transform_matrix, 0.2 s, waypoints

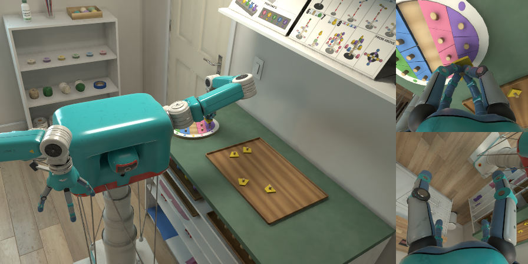R 341 -245 323, 0 0 -100, 0 100 0, 126, tips 0 -73 123, 72 0 123, 0 72 123, -72 0 123. L -211 593 91, -1 0 -100, -21 98 0, 6, tips 0 9 123, 8 0 122, 0 -10 123, -11 0 123. Base. Camera 1119 -318 1094, -69 44 -57, 48 87 9
right matrix: -1.000 -0.003 -0.002 0.341 -0.003 1.000 0.003 -0.245 0.002 0.003 -1.000 0.323; gripper: 0.126; thumb: 0.000 -0.073 0.123; index: 0.072 0.000 0.123; middle: 0.000 0.072 0.123; ring: -0.072 0.000 0.123
left matrix: -0.977 -0.213 -0.010 -0.211 -0.213 0.977 0.003 0.593 0.009 0.005 -1.000 0.091; gripper: 0.006; thumb: 0.000 0.009 0.123; index: 0.008 0.000 0.122; middle: 0.000 -0.010 0.123; ring: -0.011 0.000 0.123
base: 0.000 0.000 0.000

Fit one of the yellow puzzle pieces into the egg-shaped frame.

right matrix: -1.000 -0.003 0.000 0.341 -0.003 1.000 0.003 -0.245 0.000 0.003 -1.000 0.323
left matrix: -0.999 -0.040 -0.010 -0.271 -0.040 0.999 0.004 0.577 0.010 0.005 -1.000 0.090; gripper: 0.000; thumb: 0.000 -0.004 0.116; index: -0.007 0.000 0.113; middle: -0.001 0.009 0.112; ring: 0.006 0.000 0.112
